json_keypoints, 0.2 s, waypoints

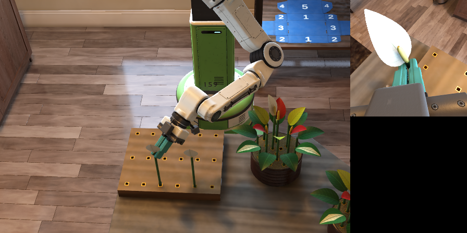R 792 -134 975, 53 -56 -64, -71 -70 3, 7. Base. Camera 1972 163 2351, -70 -13 -71, -10 99 -8
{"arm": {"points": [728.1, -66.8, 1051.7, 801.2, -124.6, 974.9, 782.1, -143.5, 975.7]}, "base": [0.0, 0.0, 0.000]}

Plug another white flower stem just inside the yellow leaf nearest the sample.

{"arm": {"points": [729.4, -66.5, 1082.1, 800.1, -126.7, 1005.4, 785.9, -140.8, 1006.0]}}
